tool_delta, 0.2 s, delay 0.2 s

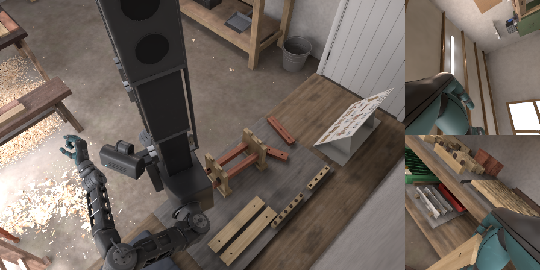R -104 1984 767, 7 100 -3, 90 -7 -44, 34, tips 15 14 124, 15 81 125, 6 45 62, -10 43 55. L -643 1056 699, -93 0 36, -32 47 -82, 22, tips 16 -21 124, 15 -72 125, 7 -43 74, -10 -40 66. Base. Camera 2323, -5 83 56, 100 6 0

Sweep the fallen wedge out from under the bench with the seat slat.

R534508500502500500485t502521496i502479497m500500500r500500500 L500500500 B500500500
